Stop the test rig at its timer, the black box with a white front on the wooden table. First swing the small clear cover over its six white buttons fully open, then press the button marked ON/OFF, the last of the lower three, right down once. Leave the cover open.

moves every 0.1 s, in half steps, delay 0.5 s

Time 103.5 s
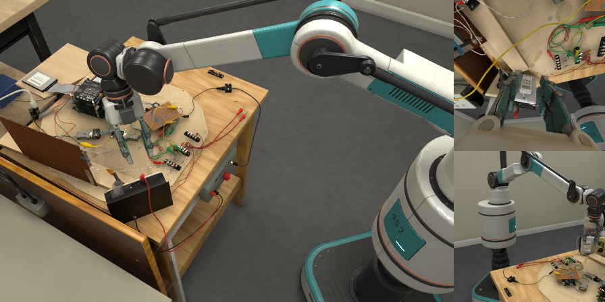C553 R444703404514594469591500542042e545605392

R492532507474498525500
R496534500475498524460
R500534491475496524460
R504532482474496525460
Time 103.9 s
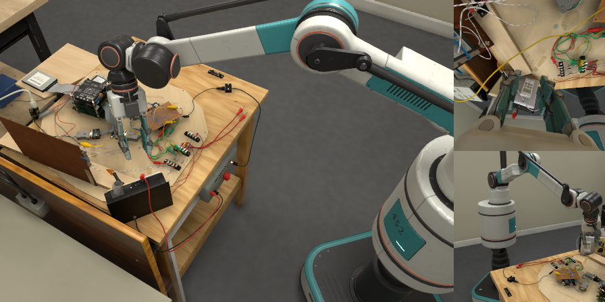C553 R442705410503590456589519543042e547607399

R507528477474496525468
R509524473475496524500
R509520469475496524500
R511516468476498522500
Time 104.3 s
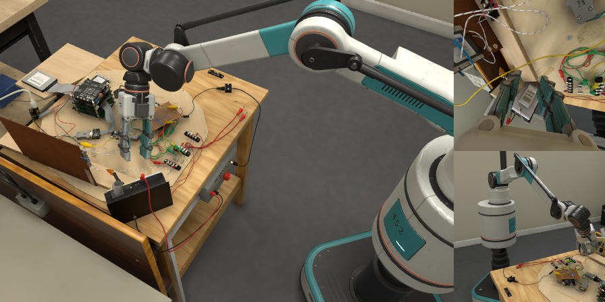C553 R440713410489580441583540539039e547612404

R511510472480498519500
R510504478484498514500
R508502484492498507500
R505500489496498503500
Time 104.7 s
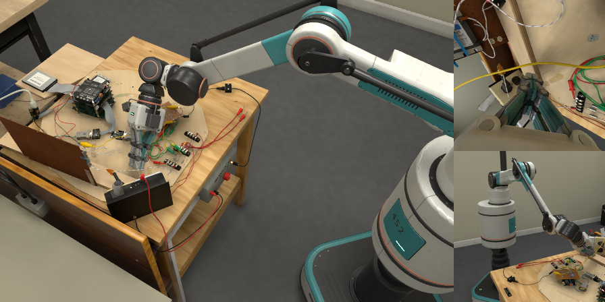C553 R441719405478564427572562532000e547618408

hold
hold
hold
hold
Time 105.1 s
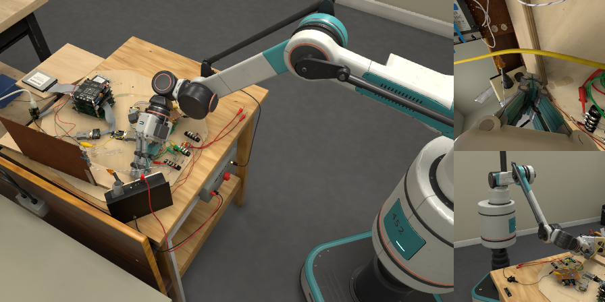C553 R443722399471550418563574523000e547623410

hold
R511496483
R518494473
R506494492
R493496519
R493498519500498500500
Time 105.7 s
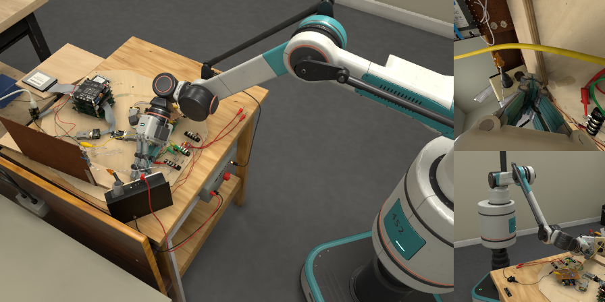C553 R443722398471549418562575523000e547624410

R499496506
R501496498
hold
hold
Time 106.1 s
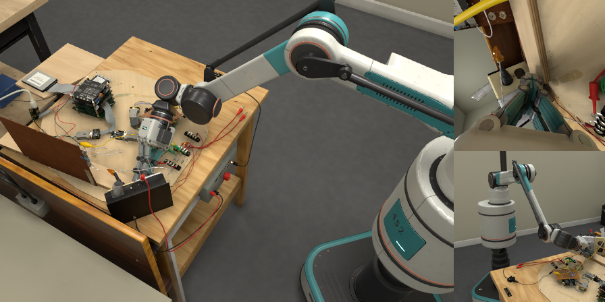C553 R444722397471549418562575523000e547623409

hold
R509484527503500499500
R517468553506502496500
R528452565509502491500
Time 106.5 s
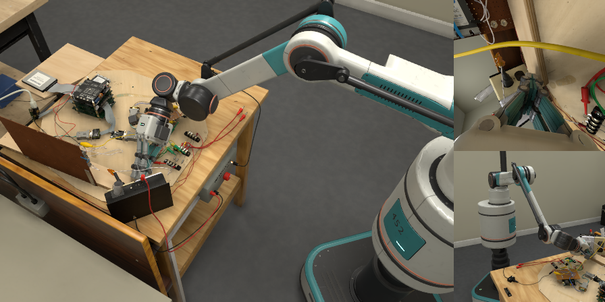C553 R443722398472549417562575524000e547624410

R536438562513502486540
R544428557516502486540
R548424548516502486540
R551420538516502486540
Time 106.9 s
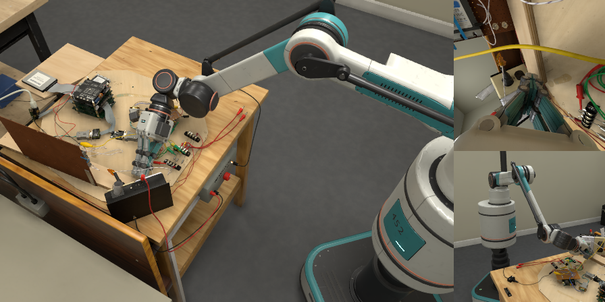C553 R445719404472551419563574525000e549621412

R549420526516502486540
R540432513513500486540
R530450503509500491527
R516472499
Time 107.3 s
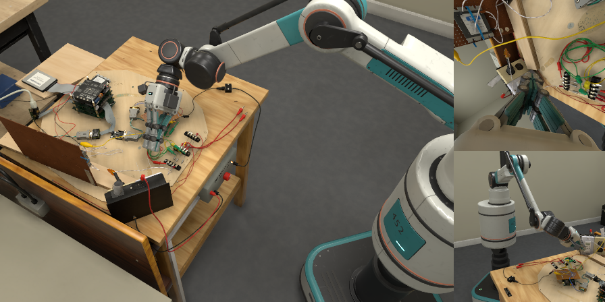C553 R453707416476561424570565530005e553608414

R507488499503500499500
hold
hold
hold
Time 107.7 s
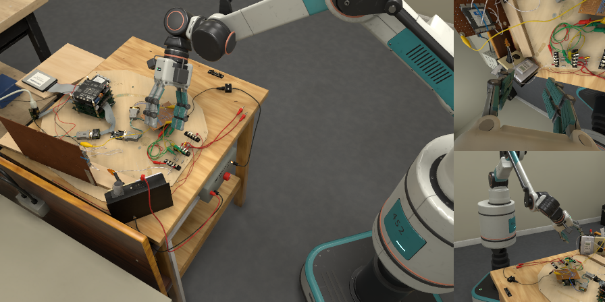C553 R463691421482571432577553536080e562587412

hold
hold
hold
hold
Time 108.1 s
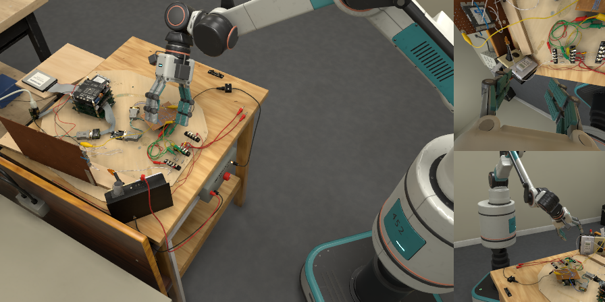C553 R463690421483572433577552536080e563586411

hold
hold
hold
hold
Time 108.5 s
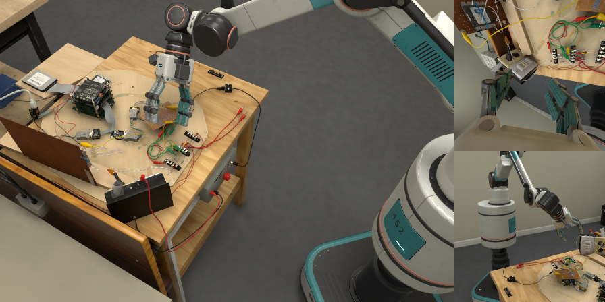C553 R463690421483572433577552536080e563586411

hold
hold
hold
hold
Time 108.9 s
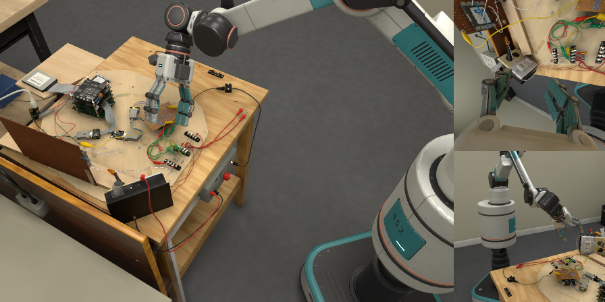C553 R463690421483572433577552536080e563586411

done
